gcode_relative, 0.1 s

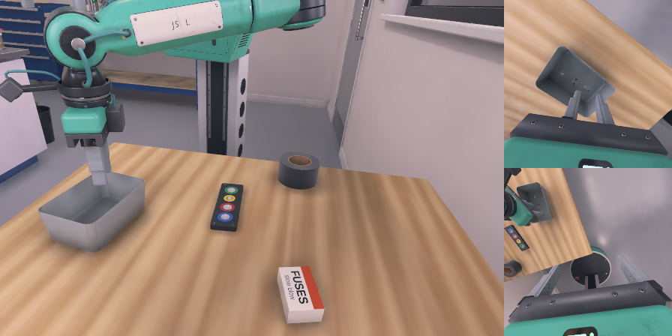R 574 -66 326, 0 0 -100, 0 -100 0, 110. L 726 124 88, -3 -2 -100, -87 -50 4, 28. Camera 1092 480 353, -85 -23 -47, -29 95 6

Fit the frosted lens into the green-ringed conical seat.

T2 G91 G1 X-0.5 Y0.9 Z-3.0
